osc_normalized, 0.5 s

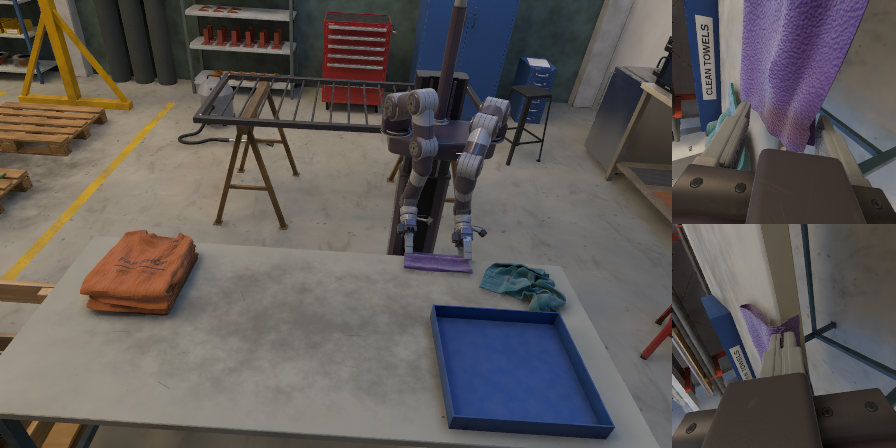R 396 -117 828, 86 0 -51, -51 1 -86, 2. L 414 106 815, 87 -1 -50, -50 1 -87, 69. Base. Camera 1800 -409 1952, -81 0 -58, -4 100 5

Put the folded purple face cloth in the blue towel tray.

[0.000, 0.000, 0.000, 0.000, 0.000, 0.000, 1.00, -0.095, -0.004, 0.115, 0.000, 0.005, 0.001, 0.14, 0.000, 0.000, 0.000]
